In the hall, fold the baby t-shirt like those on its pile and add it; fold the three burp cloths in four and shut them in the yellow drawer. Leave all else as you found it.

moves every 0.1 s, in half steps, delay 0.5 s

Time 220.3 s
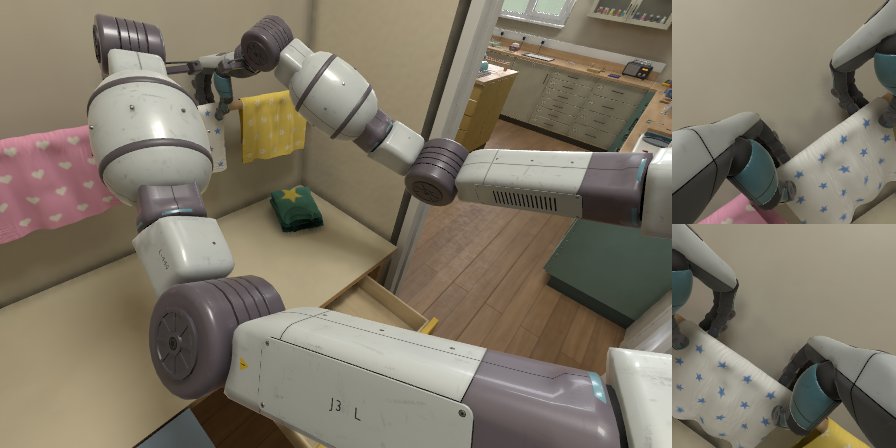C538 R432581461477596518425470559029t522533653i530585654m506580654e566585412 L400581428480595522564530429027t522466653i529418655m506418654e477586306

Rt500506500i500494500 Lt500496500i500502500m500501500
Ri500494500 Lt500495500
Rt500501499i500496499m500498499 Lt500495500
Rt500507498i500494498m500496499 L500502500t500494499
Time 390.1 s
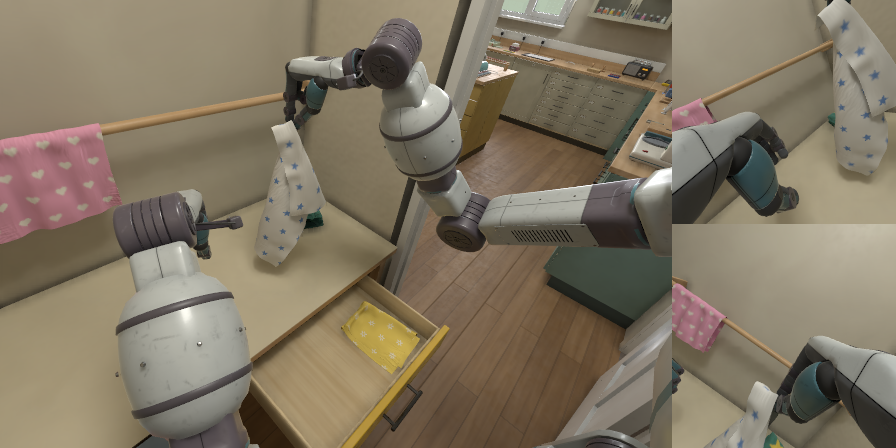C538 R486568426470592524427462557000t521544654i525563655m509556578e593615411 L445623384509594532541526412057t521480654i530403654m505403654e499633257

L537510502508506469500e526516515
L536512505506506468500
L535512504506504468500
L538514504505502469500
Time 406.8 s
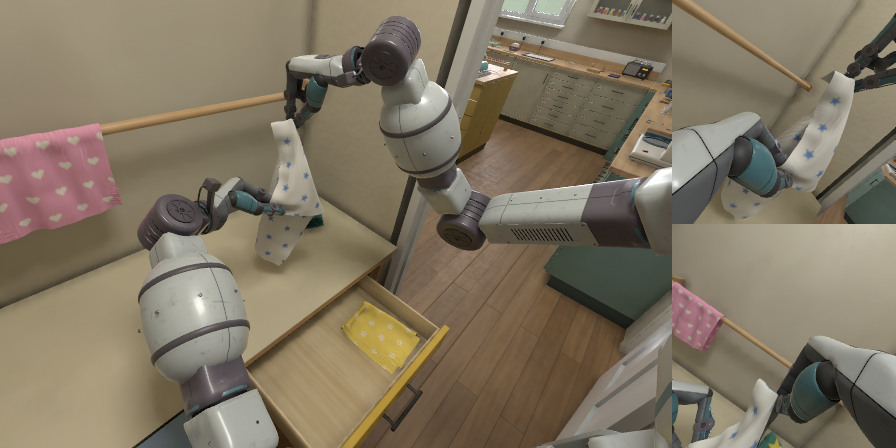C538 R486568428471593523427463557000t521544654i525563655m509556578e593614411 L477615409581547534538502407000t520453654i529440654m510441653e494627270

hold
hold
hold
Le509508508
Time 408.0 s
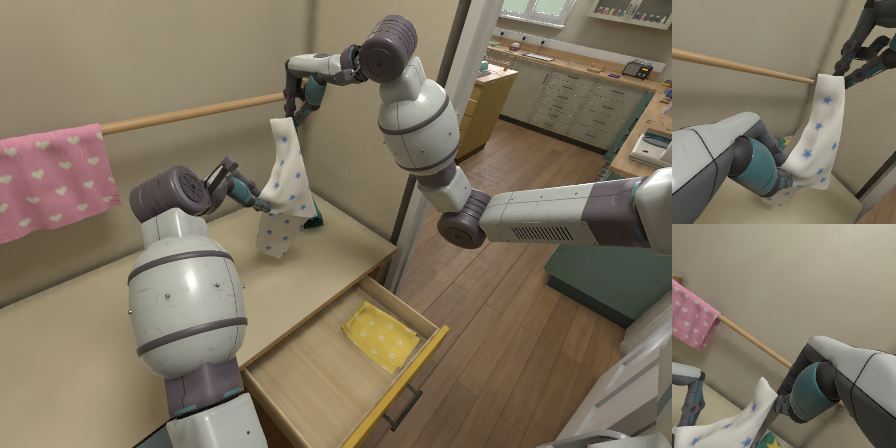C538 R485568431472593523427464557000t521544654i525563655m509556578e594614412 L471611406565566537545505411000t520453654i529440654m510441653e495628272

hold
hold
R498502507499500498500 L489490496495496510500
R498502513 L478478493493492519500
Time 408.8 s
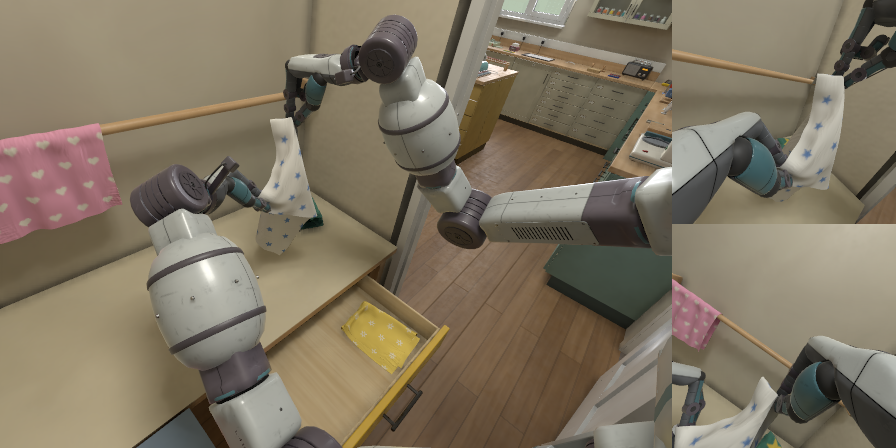C538 R485568431472593523426464557000t521544654i525563655m509556578e593614412 L470612406564567537545505411000t520453654i529440654m510441653e502632280

R493506519499500498500 L469470501491490524500
R490506516 L470470502491490524500
R488506516499500498500 L470472502490490522500
R485506513499502498500 L471472504492490521500
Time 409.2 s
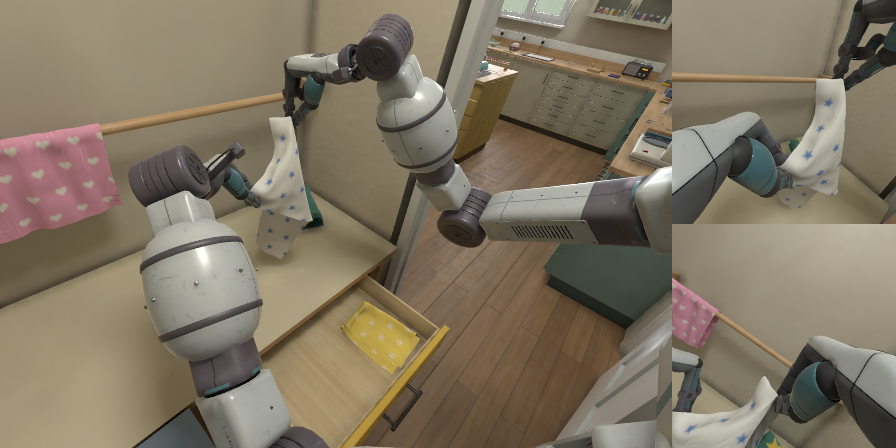C538 R484569434473594522426465558000t521544654i525563655m509556578e593613413 L464606404549580536551508414000t520453654i529440654m510441653e496627278

R483508514497502497500 L470472505492490518500
R485510513 L471476507492492515500
R489506509499500498500 L480484504495496510500
L494496502
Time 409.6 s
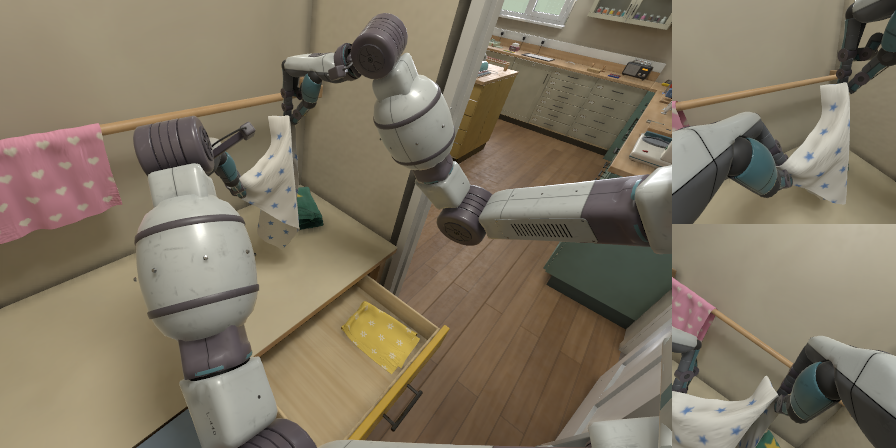C538 R483570438474594521426467558000t521544654i525563655m509556578e593612413 L456600404532589533556511418000t520453654i529440654m510441653e490621279

hold
L500498500501500502500
hold
hold
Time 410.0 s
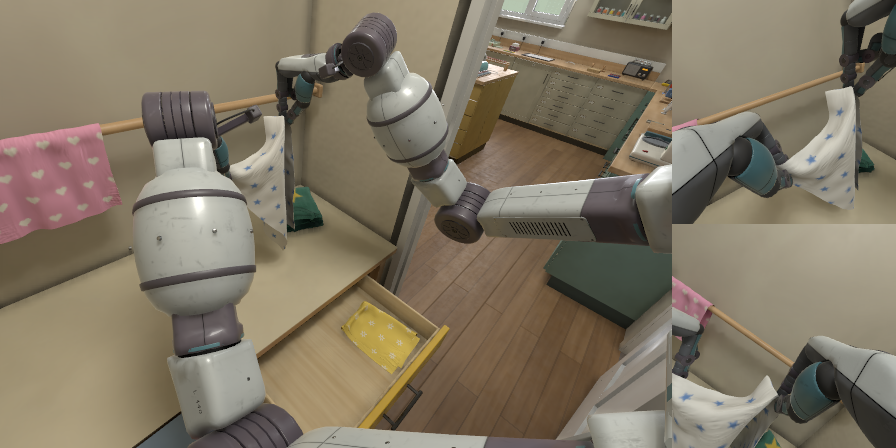C538 R479572441476595520426469559000t521544654i525563655m509556578e591610413 L450595405519594530559513420000t520453654i529440654m510441653e486616282

R492506507499500498500 L487490503497496505500
R483510514497500497500 L474478510495492512500
R479510518497502497500 L468472512492492515500
R480512517497502497500 L470478511490492516500
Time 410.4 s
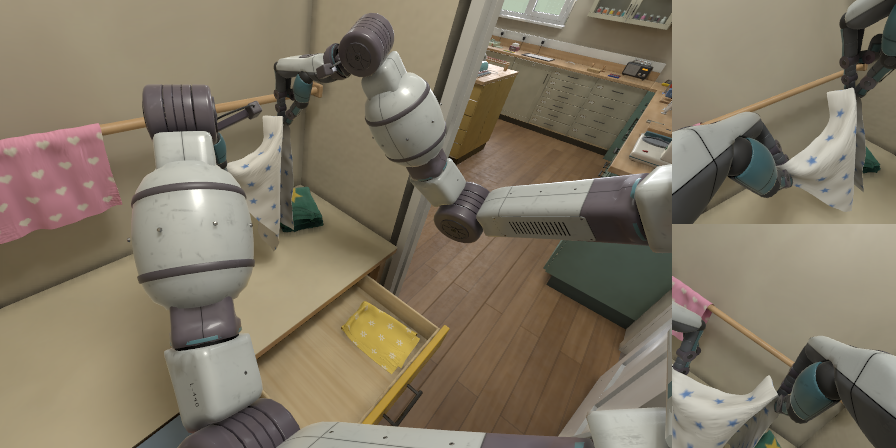C538 R479572441476595519425469559000t521544654i525563655m509556578e591610413 L449595405518594529559514420000t520453654i529440654m510441653e486616281

R482512516497502497500 L471476509492492515500
R483512514497500497500 L474474510493492517500
R483510514499500498500 L477474510495494512500
R483512514499502498500 L475476508495496510500
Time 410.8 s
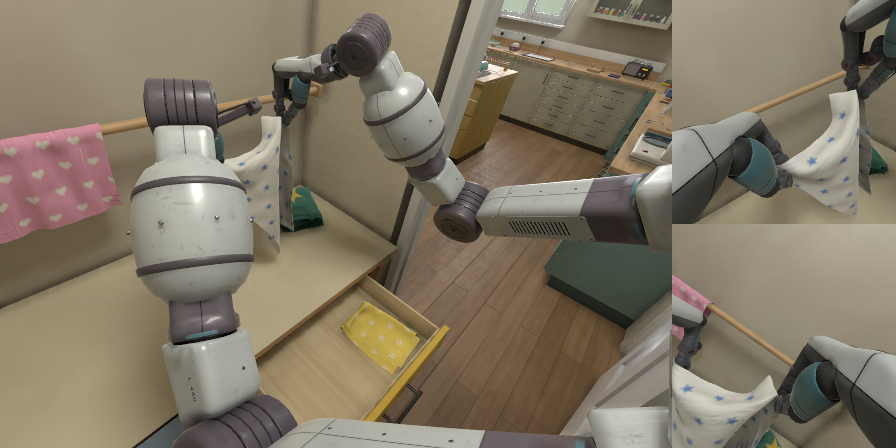C538 R477573443478596518425471560000t521544654i525563655m509556578e589609413 L446592406512595528561515422000t520453654i529440654m510441653e483612284

R484510512499502498500 L475478508497496508500
R482510510499502498500 L478476508497496508500
R482510507499500498500 L480478507497496508500
R482510507497500497500 L481478506497496508500
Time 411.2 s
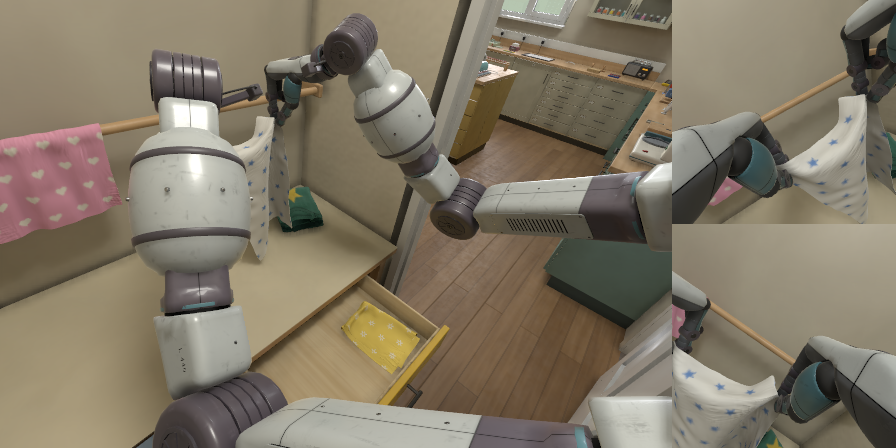C538 R473576446480597516425474561000t521544654i525563655m509556578e587607413 L439587408500598522563517425000t520453654i529440654m510441653e480606287

R484510506 L484482506497496508500
R486508505499502498500 L487482506498498507500
R489508502 L490486506497498505500
R491506502 L493488504498498504500
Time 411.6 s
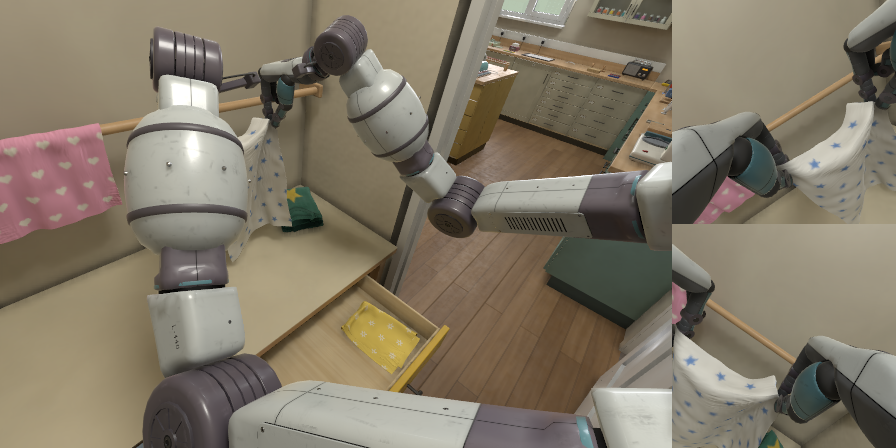C538 R470578449482597515425476562000t521544654i525563655m509556578e585606413 L434582410494598519564519426000t520453654i529440654m510441653e478601290

R493506501e504492510 L494490502498498504500
R496504501499500498500e508488515 L496492501
Re505490512
hold
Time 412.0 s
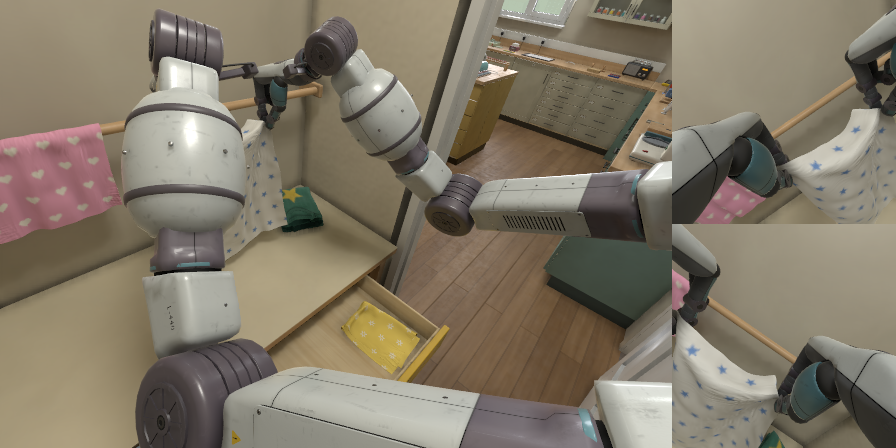C538 R467580450484598514425478563000t521544654i525563655m509556578e583605412 L430578411488598517565520427000t520453654i529440654m510441653e476597292

L500502500
hold
hold
hold
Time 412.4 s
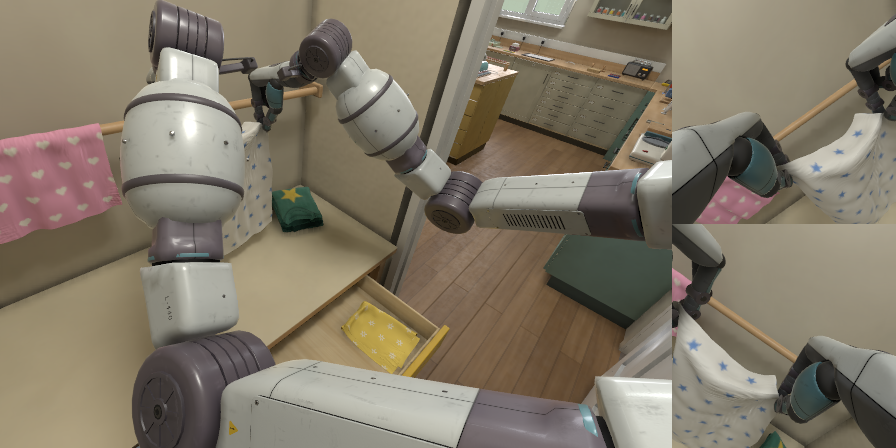C538 R465581450484598514425479563000t521544654i525563655m509556578e583603414 L429577412486598516565521427000t520453654i529440654m510441653e476595293

hold
hold
hold
hold
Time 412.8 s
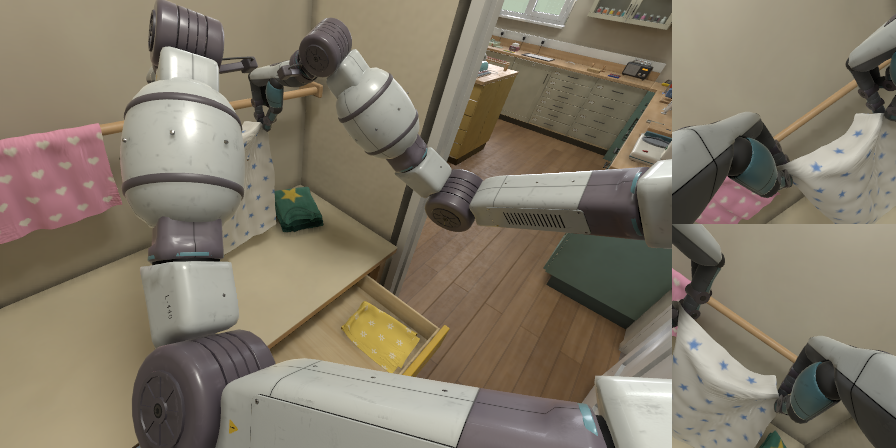C538 R465581450484598514425479563000t521544654i525563655m509556578e583603414 L429576412486598516565521427000t520453654i529440654m510441653e476596293

hold
hold
hold
hold
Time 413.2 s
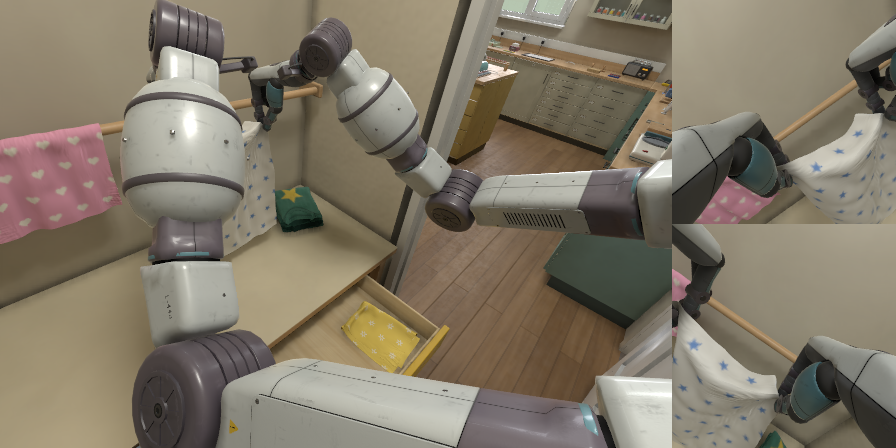C538 R465581450484598514425479563000t521544654i525563655m509556578e583603414 L429577412486598516565521427000t520453654i529440654m510441653e476596293

hold
hold
hold
hold
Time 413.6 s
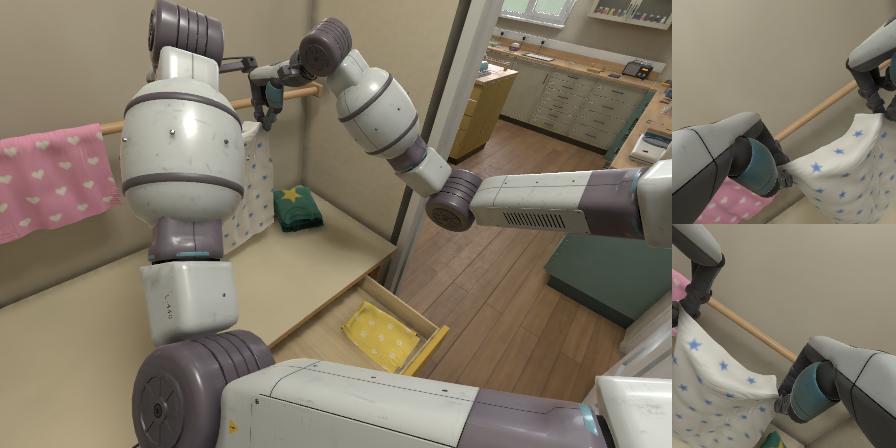C538 R465581450484598514425479563000t521544654i525563655m509556578e583603414 L429577412486598516565521427000t520453654i529440654m510441653e476596293

hold
hold
hold
hold
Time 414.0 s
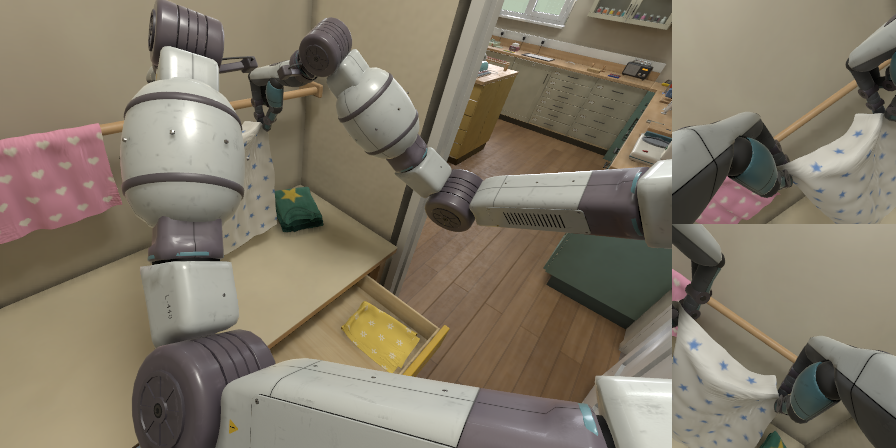C538 R465581450484598514425479563000t521544654i525563655m509556578e583603414 L429577412486598516565521427000t520453654i529440654m510441653e476596293

hold
hold
hold
hold
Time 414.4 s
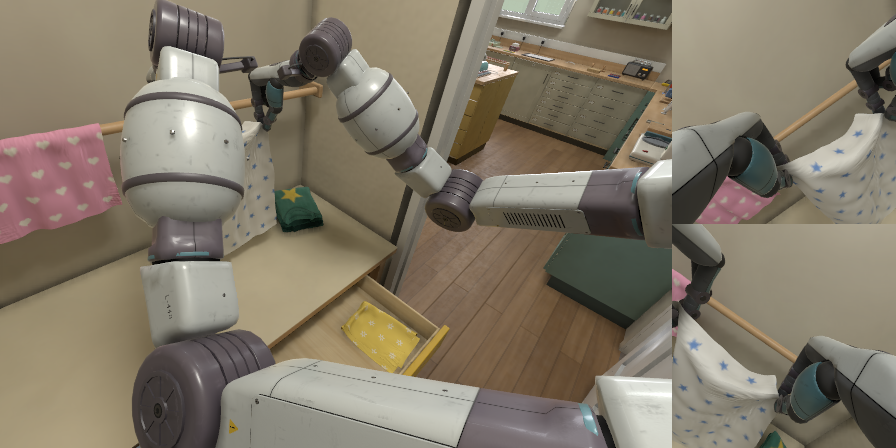C538 R465581450484598514425479563000t521544654i525563655m509556578e583603414 L429577412486598516565521427000t520453654i529440654m510441653e476596293

Le508506509
Le521518524
Le533526535
Le538528541
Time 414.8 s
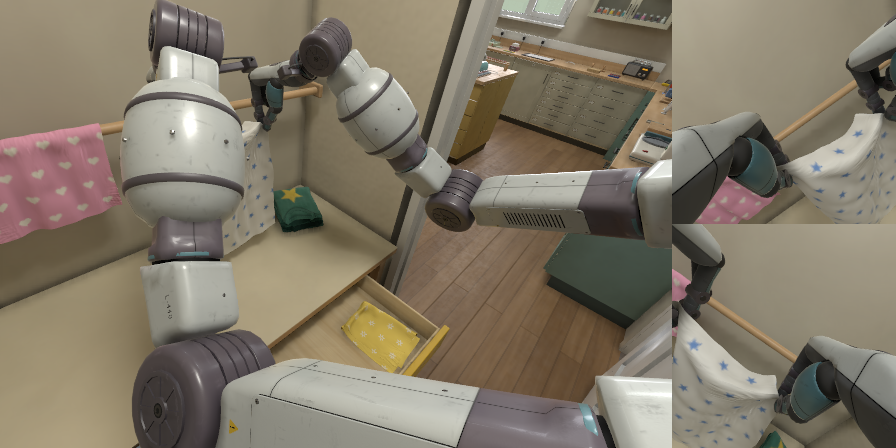C538 R465581450484598514425479563000t521544654i525563655m509556578e583603414 L429577412486598516565521427000t520453654i529440654m510441653e476596293

Le536524538
hold
hold
hold
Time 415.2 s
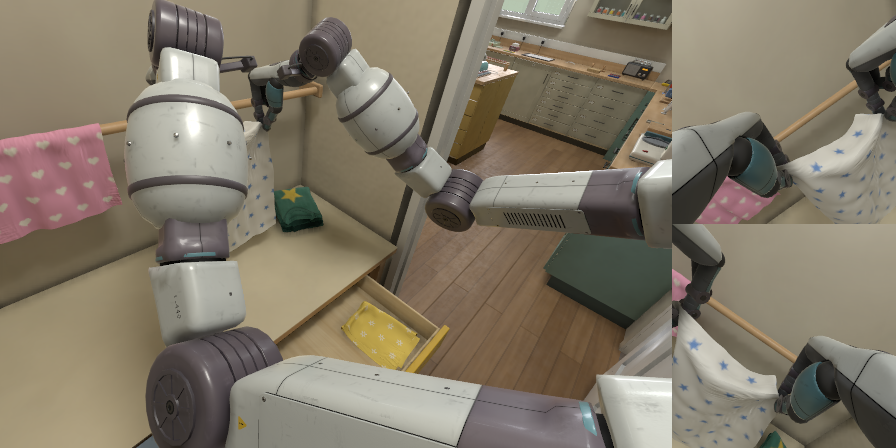C538 R465581450484598514425479563000t521544654i525563655m509556578e583603414 L429577412487598516565521427000t520453654i529440654m510441653e480599297

hold
hold
hold
hold
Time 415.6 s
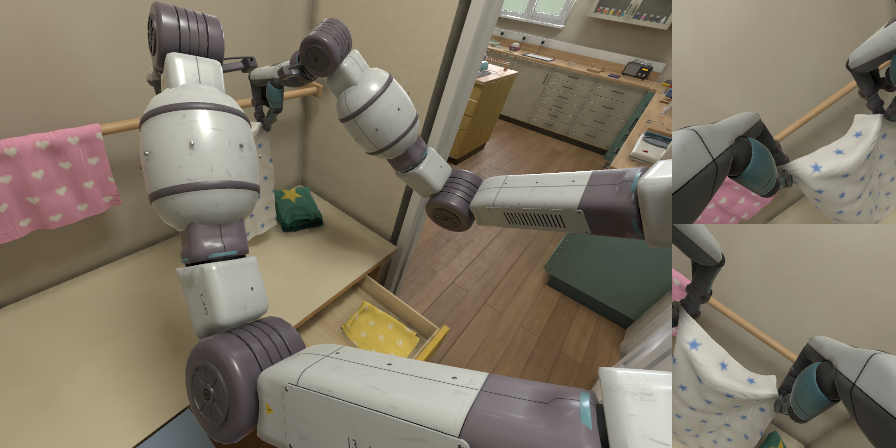C538 R465581450484598514425479563000t521544654i525563655m509556578e583603414 L429577412486598516565521427000t520453654i529440654m510441653e484602302

hold
hold
hold
hold
hold
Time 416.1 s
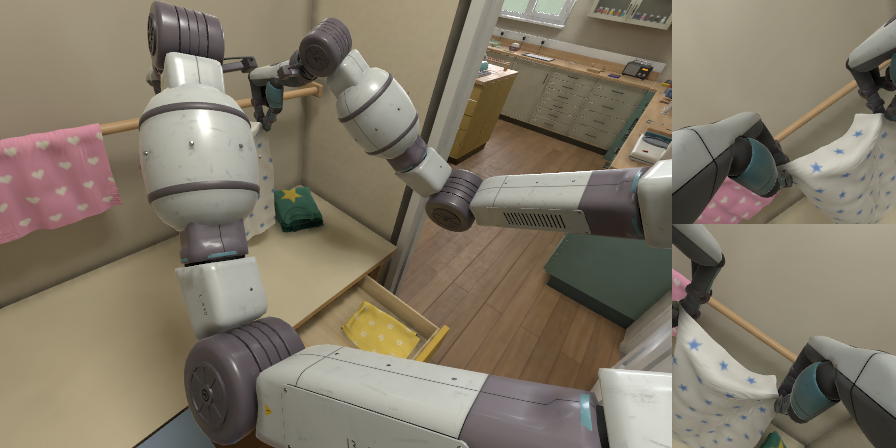C538 R465581450484598514425479563000t521544654i525563655m509556578e583603414 L429577412486598516565521427000t520453654i529440654m510441653e484602302

R498504504 L497502503
R497508505 L494502502500498500500e491492492
R495514507 L491504502e489492491
R497516508 L489506502500498500500
R497522508 L491510502500498500500
R499522508 L493512504
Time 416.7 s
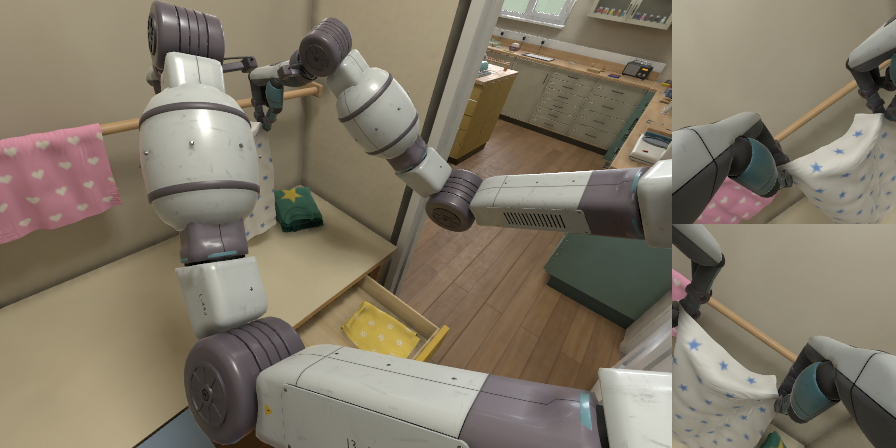C538 R465581450484598514425479563000t521544654i525563655m509556578e583603414 L429577412486598516565521427000t520453654i529440654m510441653e484602302

R500524506 L496514501500496500500
R503528503 L499518498
R507534496 L508526493
R515534490 L514532488
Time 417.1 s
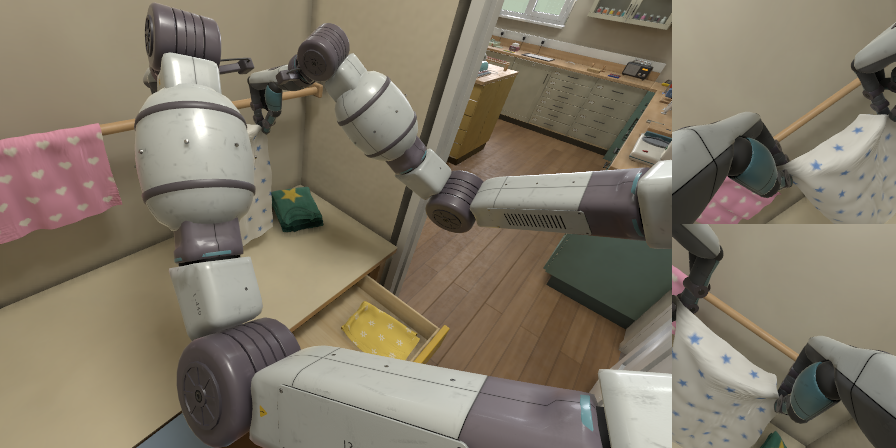C538 R464585452484598513425479563000t521544654i525563655m509556578e584604414 L427578412486598515566520428000t520453654i529440654m510441653e483601301

R522530483 L521532482
R527528479 L524528479
R527524476 L529526475
R527522473 L530522474
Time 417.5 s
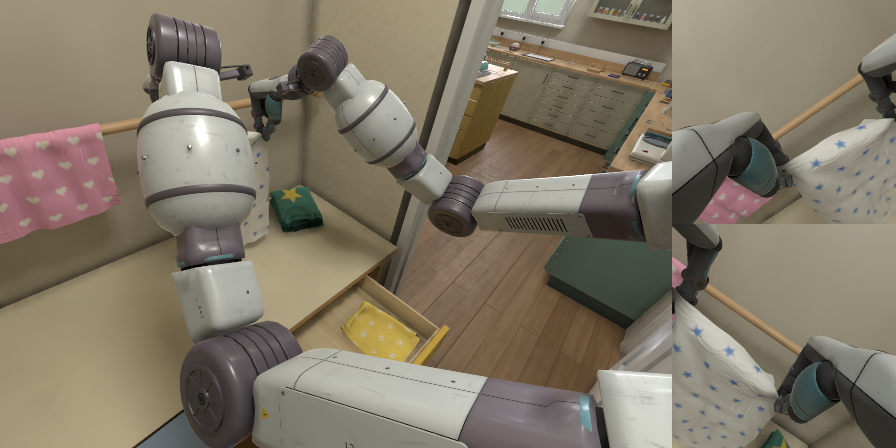C538 R465591452484598513425479563000t521544654i525563655m509556578e587607413 L427582412486598515568520429000t520453654i529440654m510441653e484603300

R529520472 L529520472
R530520471 L529520472e498518462
R530520474 L530520474e496516459
R530520474 L529518472
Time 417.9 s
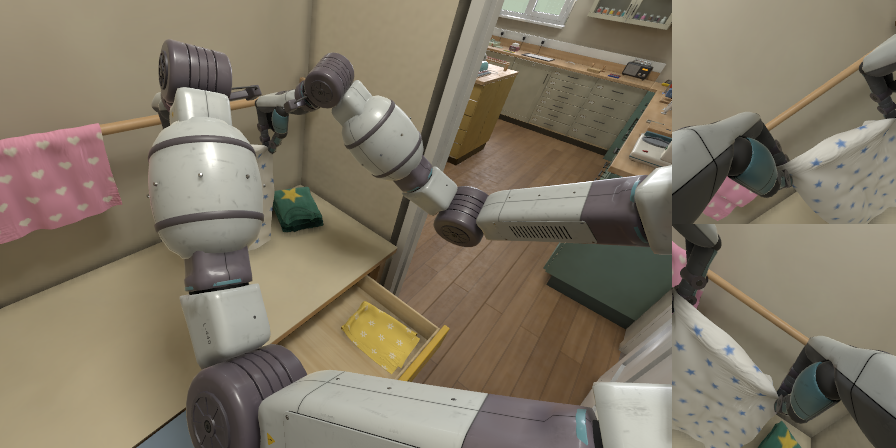C538 R470597448484598514425479563000t521544654i525563655m509556578e592614411 L432589408486598515568521429000t520453654i529440654m510441653e487610295

R529522472 L530520474
R529522472 L530522474
R527520473 L527520473
R527520473 L527522473
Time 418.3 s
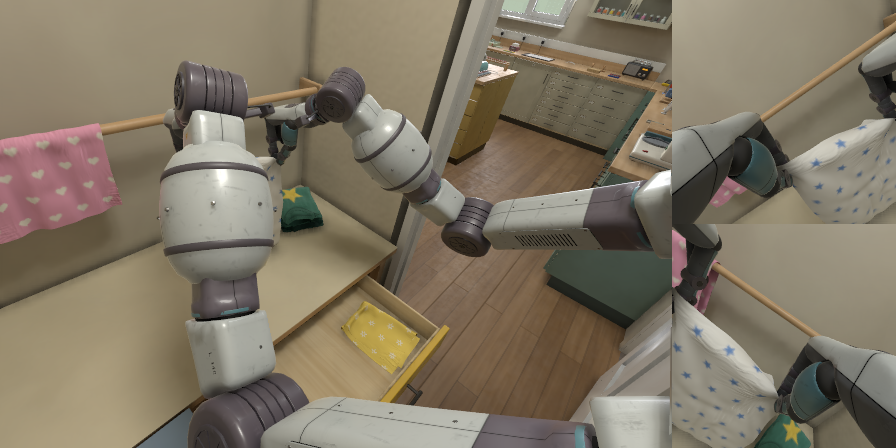C538 R476601442484598514425479563000t521544654i525563655m509556578e598619409 L438593402485598515568521429000t520453654i529440654m510441653e487615287

R527524473 L527524473
R529524475 L529524475
R529524475e532518494 L529524475
R527524476 L529524475
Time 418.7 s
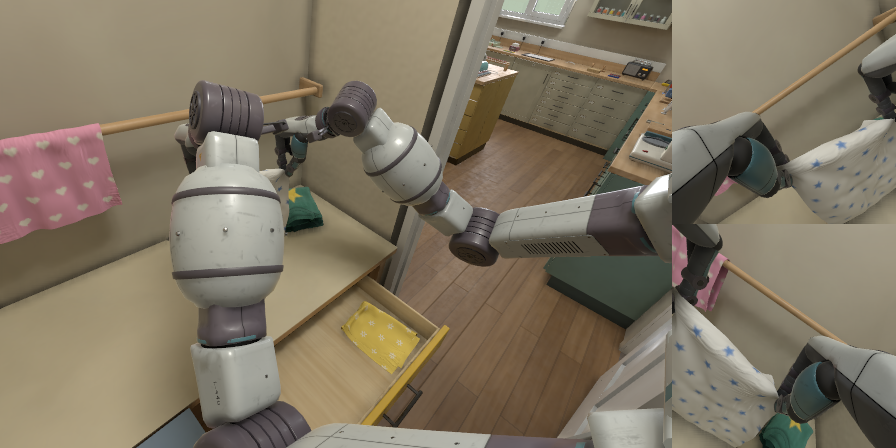C538 R482606437484598514425479563000t521544654i525563655m509556578e604625407 L444597396486598515568521429000t520453654i529440654m510441653e490620281

R527526476 L526526475
R524524476 L524522476
R515516484 L515514484
hold
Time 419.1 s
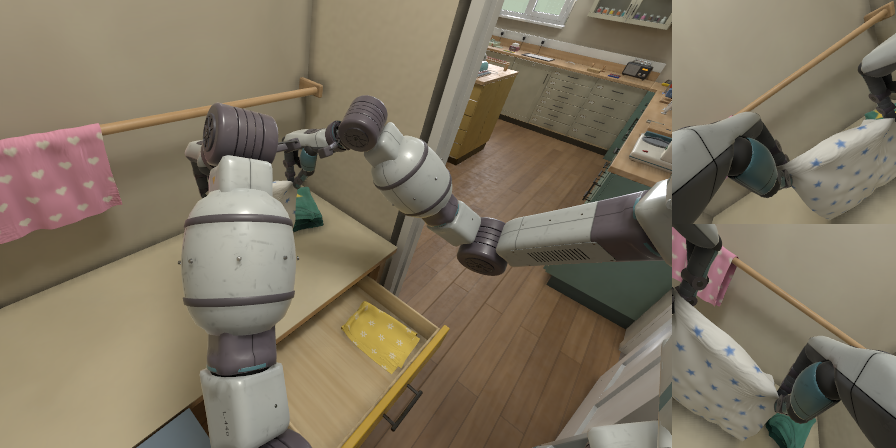C538 R488611431484598514425479563000t521544654i525563655m509556578e610629404 L450602391486598516568521430000t520453654i529440654m510441653e493625275

L498502501
hold
hold
hold
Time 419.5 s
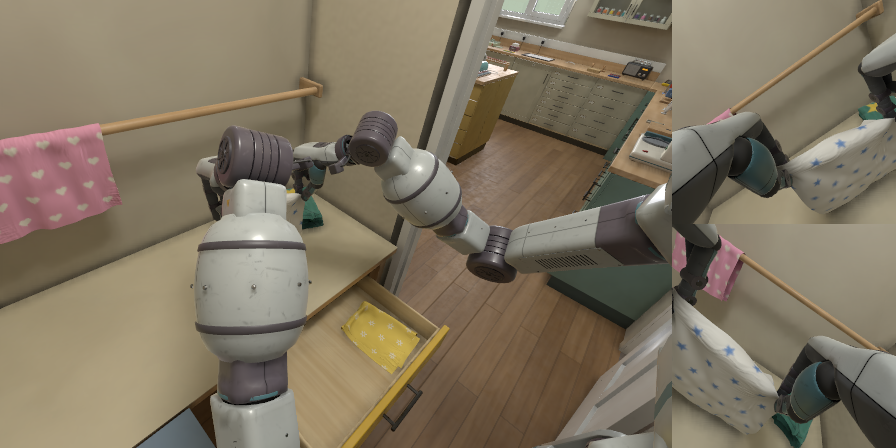C538 R493615426484598514425479563000t521544654i525563655m509556578e616633402 L455606386486598515568521430000t520453654i529440654m510441653e496629270

R512510489 L512510489
R523522480 L523522480
R526530475 L527528473
R526524475 L526524475
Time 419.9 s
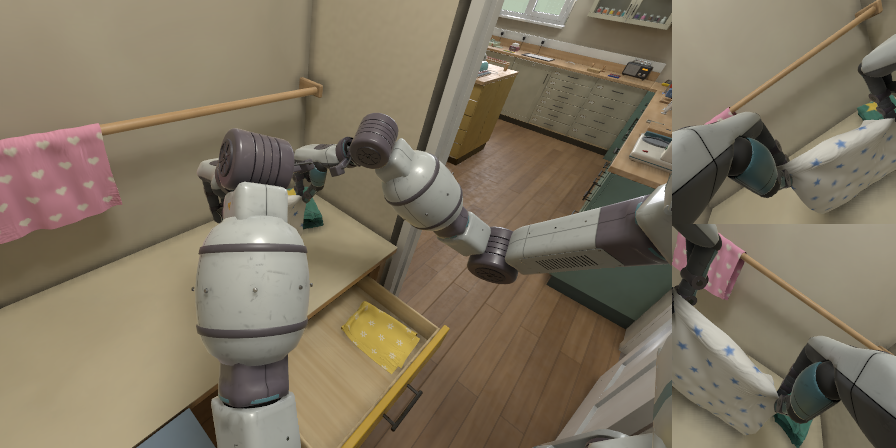C538 R493615427484598514425479563000t521544654i525563655m509556578e616633402 L455607386486598515568521429000t520453654i529440654m510441653e496629270

R524526476 L524526476
R524530476 L526532478
R524530479 L524530479
R524530479 L524530479
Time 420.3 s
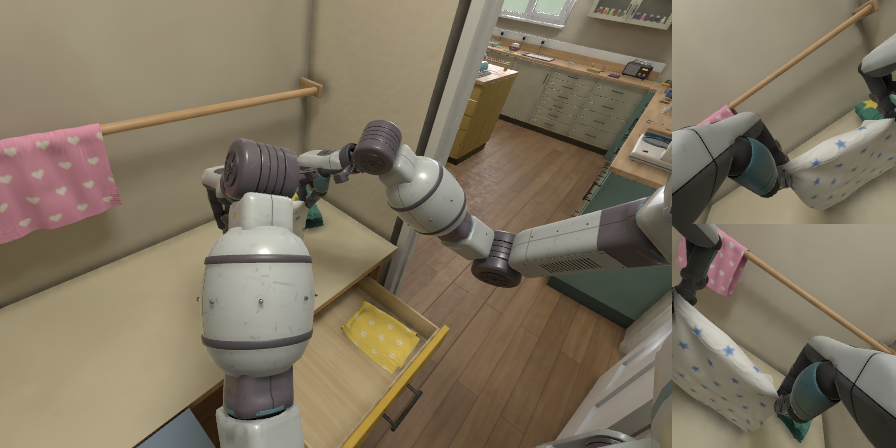C538 R497619423484598514425479563000t521544654i525563655m509556578e620635400 L459610383486598515568521430000t520453654i529440654m510441653e499632266

R524532479 L524530479
R523532477499500498500 L523530477
R521530479 L521530479497500500500
R518528481499500498500 L520528480496500498500
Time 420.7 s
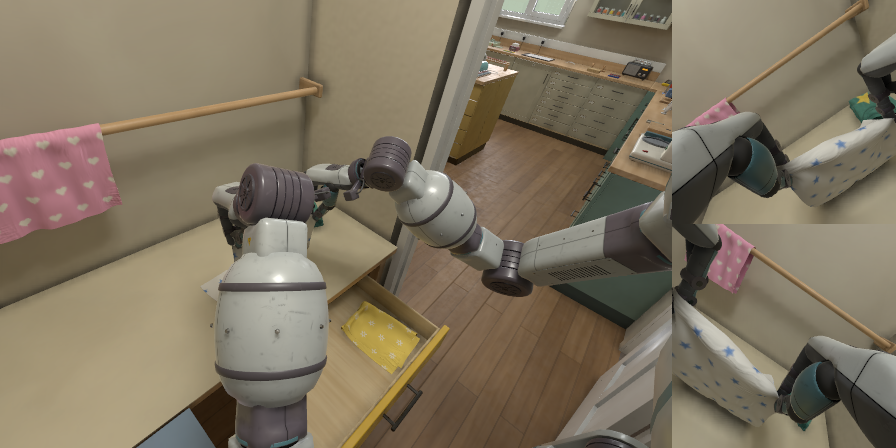C538 R502625418484598514425479563000t521544654i525563655m509556578e627639396 L464616378486598515568521430000t520453654i529440654m510441653e504636259

R518528484497500497500e526506493 L518528484
R517526486 L517526486
R515524487 L514522488499500498500
R512522487499500498500 L512520489
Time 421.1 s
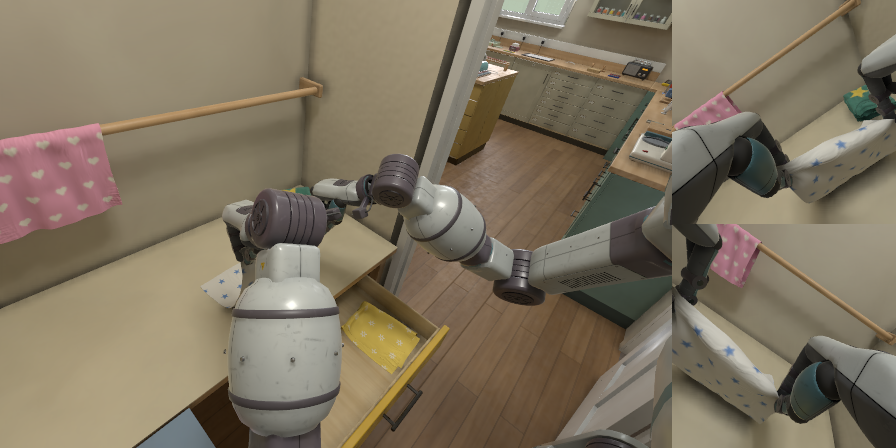C538 R507631414484598513425479563000t521544654i525563655m509556578e634642393 L469623373486598515568520429000t520453654i529440654m510441653e508640252

R509516489 L511518491499500498500
R508514493499500498500 L508516491499500498500
R506512495 L505512493
R505508496 L505508496
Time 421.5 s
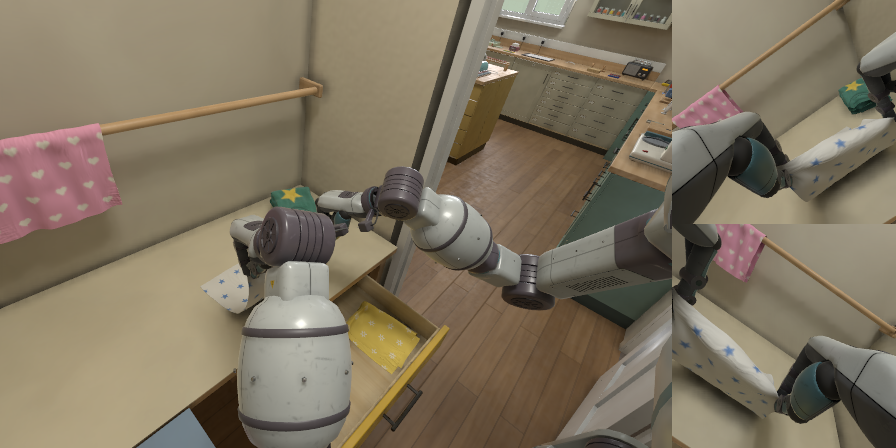C538 R510637410486598512425481563000t521544654i525563655m509556578e639644391 L472628370487598513568519429000t520453654i529440654m510441653e511641248

hold
hold
L500500500
R500502500
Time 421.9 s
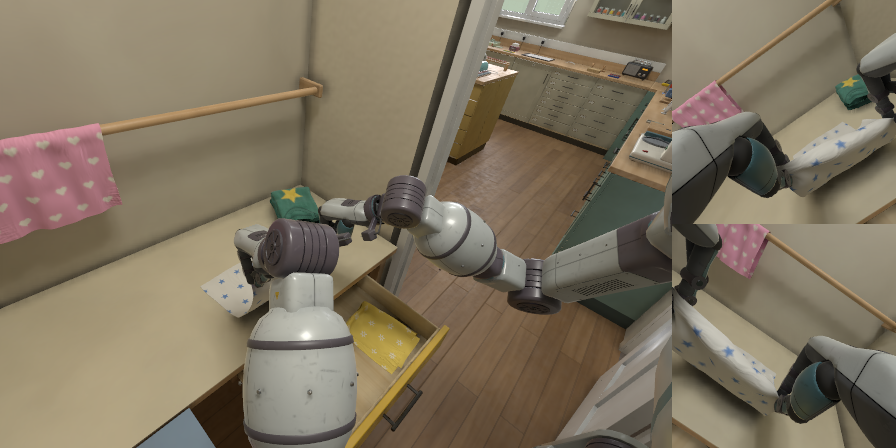C538 R512640408486598512425482563000t521544654i525563655m509556578e641645389 L474631368488598513568518429000t520453654i529440654m510441653e513642245

hold
hold
R497500503 L497500503
R495500504499500498500 L494500505499500498500
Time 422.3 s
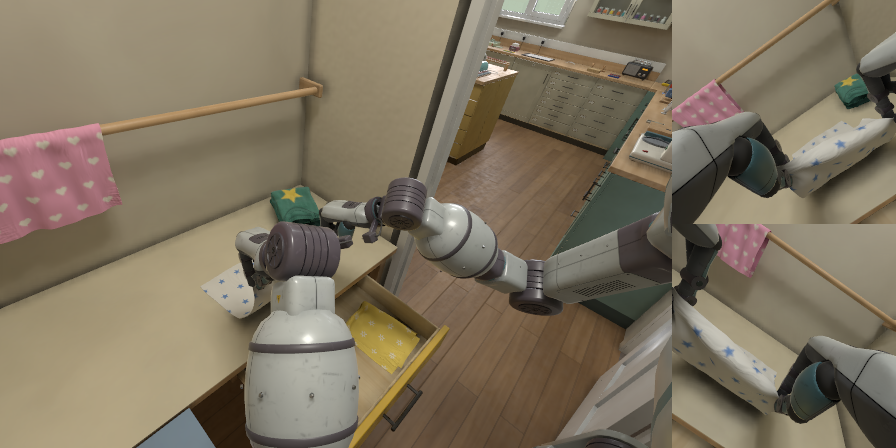C538 R512640408486598512425482563000t521544654i525563655m509556578e642645389 L474632368488598513568518429000t520453654i529440654m510441653e514643245

R492502507 L491502508
R491502511499500498500 L488504511499500498500
R489504512499500498500 L486506512499500498500
R486502512499500498500 L485504513499500498500
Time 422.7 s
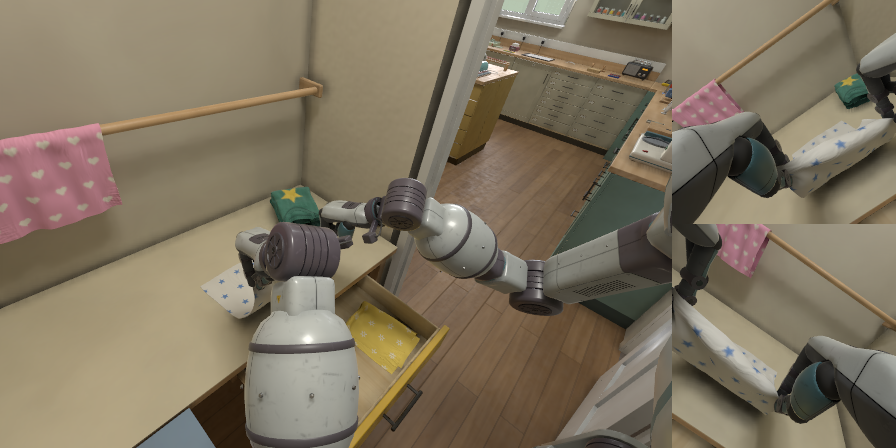C538 R512641408486598512425482563000t521544654i525563655m509556578e642645389 L474632368488598513568518429000t520453654i529440654m510441653e514643245

R483506514497500497500 L482504516497500497500
R482506516497500497500 L477506520496500498500
R479508518497500497500 L474508522496500498500
R477508520497500497500 L473510524497500497500e482490521
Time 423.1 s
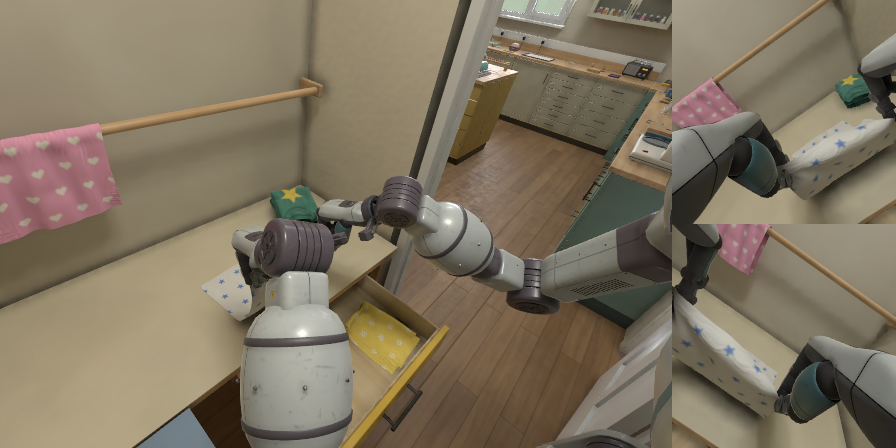C538 R511641410488599511425484564000t521544654i525563655m509556578e640644390 L472633370489599512568516429000t520453654i529440654m510441653e512642247

R476508521497500497500 L471510525497498497500e481488524
R474510522496500495500 L470514526497498497500
R474510525496500495500 L468512528497500497500
R476514524496500495500 L468516528496500495500
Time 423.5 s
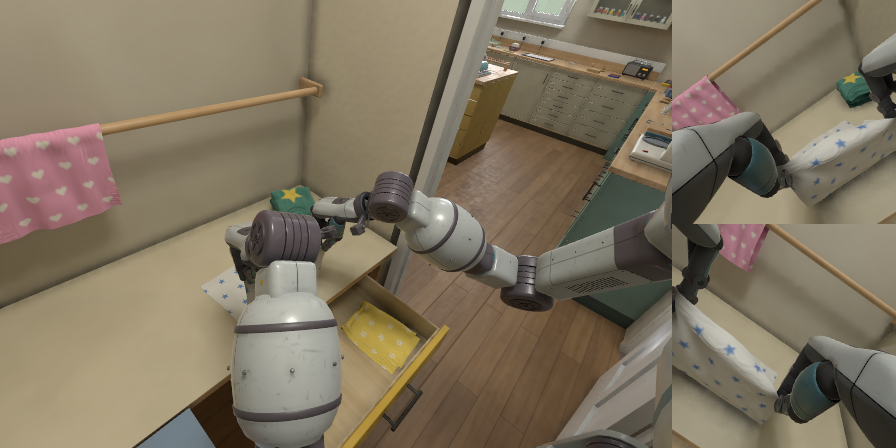C538 R507643413490599509424487564000t521545654i525563655m509556578e635643391 L468634374491599509568513428000t521453654i529440654m510441653e510641252

R474514522497500497500 L468516528496500495500
R474514522497500497500 L470516526497500497500
R476514521497500497500 L470518526497500497500
R477514523496500495500 L471520525496500495500
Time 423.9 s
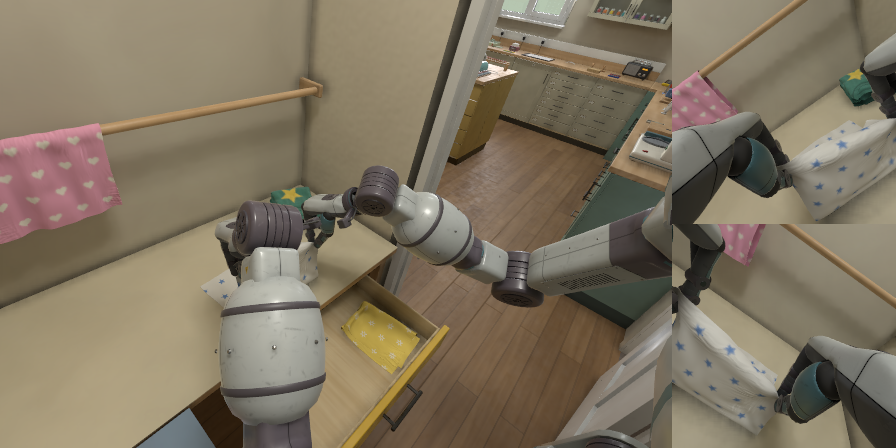C538 R502645418493600506424491564000t521545654i525563655m509556578e629642393 L462637379494600507569509428000t521453654i529440654m510441653e506638257

R477520523496500495500 L471522525495500497500
R476520524496500495500 L471524525495500497500
R476522521496500495500 L471528525496500495500
R477522520496500495500 L471528525496500495500
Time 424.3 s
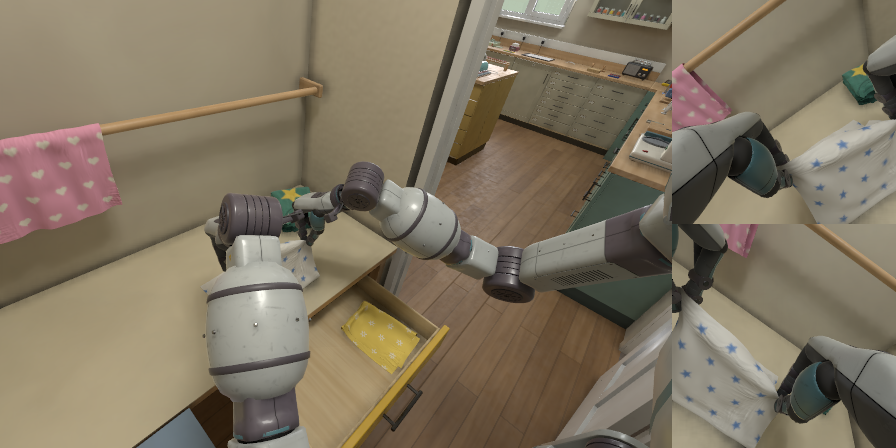C538 R496648423496600504424495564000t521545654i525563655m509556578e624640394 L455641385497600504569505428000t521453654i529439654m510441653e504636264

R477524520496500495500e477488510 L474530522496500495500
R480524520496500495500e478488508 L474530522496500495500
R480526520496500495500e478490506 L476536521496500495500
R480528517496500495500i508462479 L476538521497500497500
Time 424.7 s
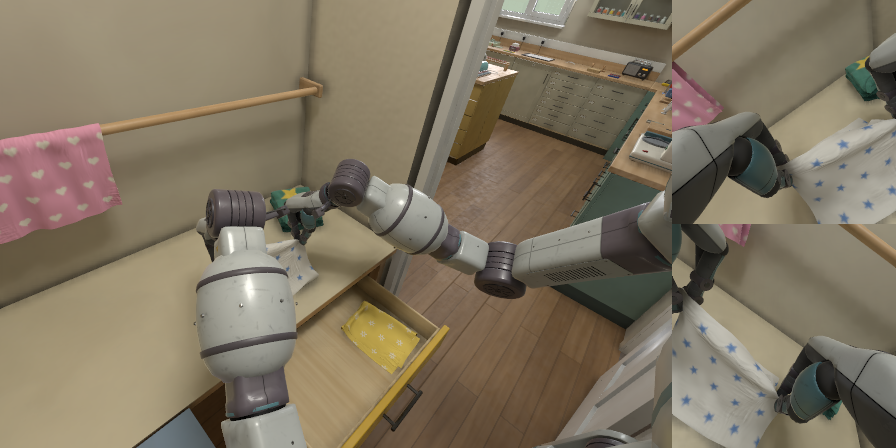C538 R492652427500600500423500564000t521545654i525563655m509556578e618638396 L449646390500600500569500428000t521453654i529439654m510441653e502634270

R480532517496500495500t505542481 L477542520497500497500
R480532517497500497500 L479542518495500497500
R485532516497502497500 L480540517
R488534513497502497500 L482540516497500497500
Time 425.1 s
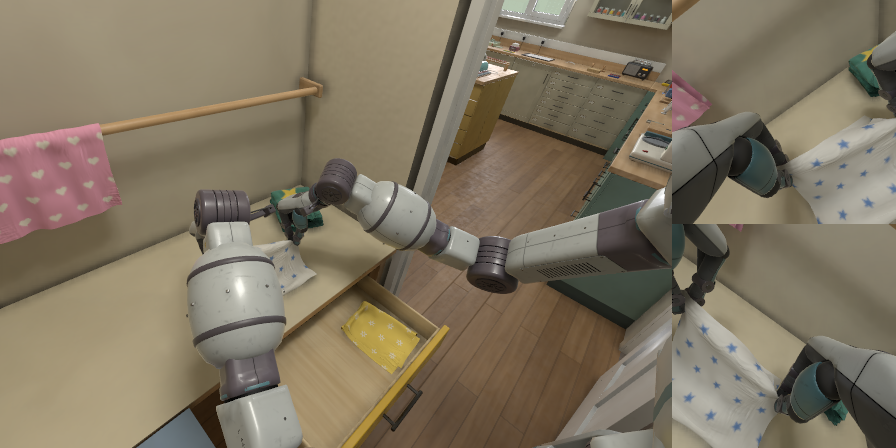C538 R487657432504600497423505564000t521545654i525563655m509556578e613635397 L444653395504600496569494428000t521453654i529439654m510441653e500631276

R488530511497500497500 L486542512497500497500
R488526508 L489536512499500498500
R491522508499500498500 L491532508499500498500
R495522507499500498500 L492528507499500498500
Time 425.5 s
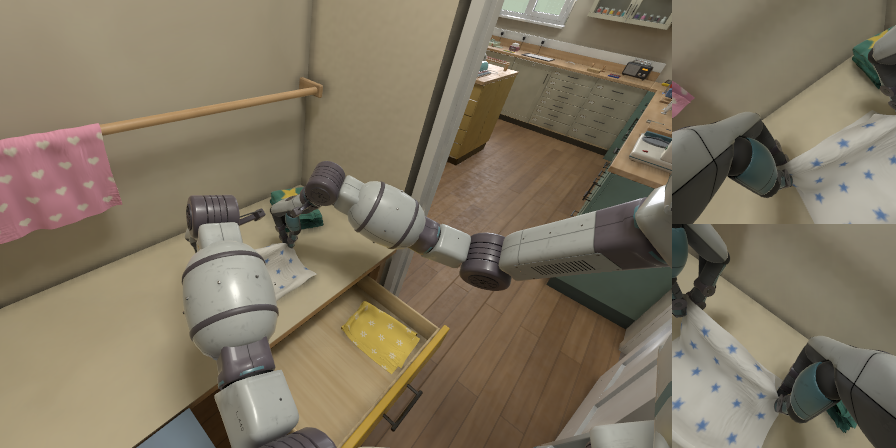C538 R483664435507600494424509564000t521545654i525564655m509556578e608634397 L440661399507600493569490428000t521453654i529439654m510441653e500629281

R494518505499500498500 L494524505
R497518503 L497522503499500498500
R497514503 L497518503
R498510501 L498512504
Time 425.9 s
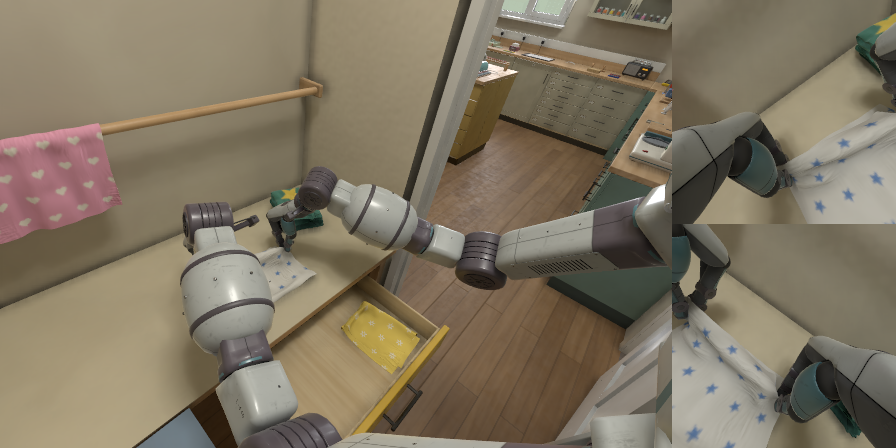C538 R481670437509599492424512564000t521545654i525564655m509556578e606633397 L437670401509599491569488428000t521453654i529439654m510441654e500628285

R498504501500500500500
hold
hold
R502494499 L500494497
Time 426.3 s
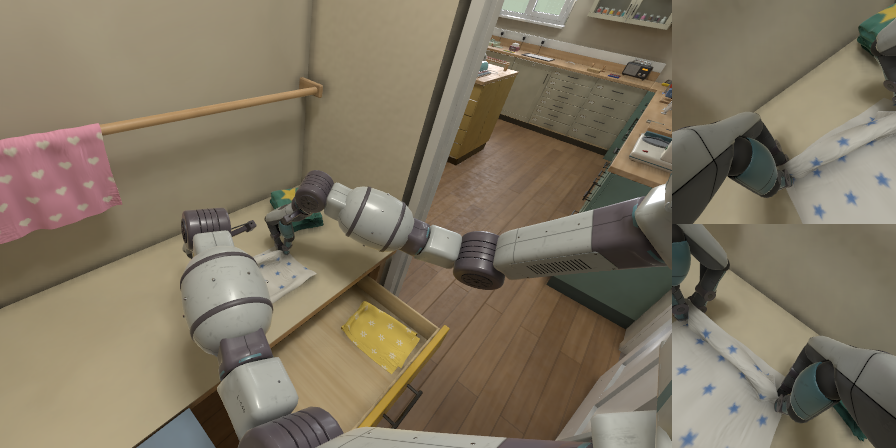C538 R480674438510599492424513564000t521545654i525564655m509556578e604633396 L436674402510599490568486428000t521453654i529439654m510441654e501628287

R503488497 L502486496
R505482496501500502500 L505476496501500502500
R506478495503500503500 L506470495503500503500
R509472492503500503500 L509464492503500503500
